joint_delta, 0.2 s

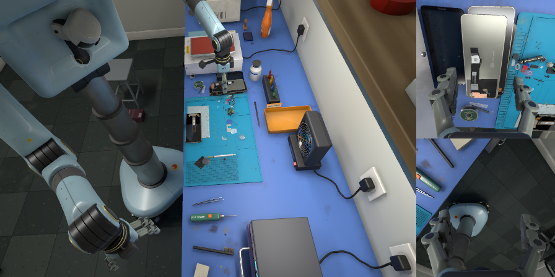R joints 29 0 85 0 -114 0, 516 -241 187, 0 0 -100, 0 -100 0, 104. L joints -35 54 106 47 -64 62, 212 473 35, 3 0 -100, 74 -68 2, 89. Torso joints 596. Camera 749 -147 853, -40 35 -85, 74 67 -6

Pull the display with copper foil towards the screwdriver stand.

R500500499500500500500 L502498493507500496495
